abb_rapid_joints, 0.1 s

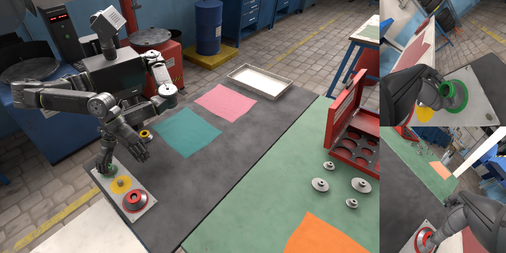R joints 126 34 -116 88 -80 55 -147, 604 -120 1060, 0 1 -100, 94 35 0, 81, tips 13 -10 103, 18 89 104, 3 90 105, -11 90 102, -24 88 86. L joints 83 -8 -91 82 63 -59 36, 435 -242 865, -1 2 -100, -50 86 2, 36, tips 15 -15 104, 17 -64 105, 3 -63 105, -10 -57 102, -23 -58 92. Torso joints 628. Base. Camera 1145 -218 1659, -62 37 -69, 55 84 -4
T_ROB_R: MoveAbsJ [125.9,34.0,-115.6,88.3,-80.1,55.1,-146.7], vmax, fine, tool0;
T_ROB_R: g_MoveTo 80.6;
T_ROB_R: Set_thumb [12.6,-10.4,103.3];
T_ROB_R: Set_index [17.7,89.0,104.3];
T_ROB_R: Set_middle [3.3,89.6,105.3];
T_ROB_R: Set_ring [-10.6,89.9,102.2];
T_ROB_R: Set_little [-23.7,87.9,85.7];
T_ROB_L: MoveAbsJ [83.3,-8.2,-90.8,81.8,63.3,-58.7,36.1], vmax, fine, tool0;
T_ROB_L: g_MoveTo 35.8;
T_ROB_L: Set_thumb [14.8,-14.9,104.4];
T_ROB_L: Set_index [16.7,-63.9,105.2];
T_ROB_L: Set_middle [2.8,-62.7,105.4];
T_ROB_L: Set_ring [-10.4,-56.7,102.2];
T_ROB_L: Set_little [-23.3,-58.1,92.0];
Set_torso [628.2];
Set_base [0.0,0.0,0.0];

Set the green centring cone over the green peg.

T_ROB_R: Set_thumb [12.5,-10.3,103.3];
T_ROB_L: MoveAbsJ [83.4,-8.2,-90.8,81.8,63.4,-58.8,36.1], vmax, fine, tool0;
T_ROB_L: g_MoveTo 20.9;
T_ROB_L: Set_thumb [15.2,-38.9,97.9];
T_ROB_L: Set_index [16.6,-49.4,102.3];
T_ROB_L: Set_middle [3.7,-54.0,103.1];
T_ROB_L: Set_ring [-10.4,-56.1,102.2];
T_ROB_L: Set_little [-23.2,-58.0,92.0];
Set_base [0.1,-0.1,0.0];
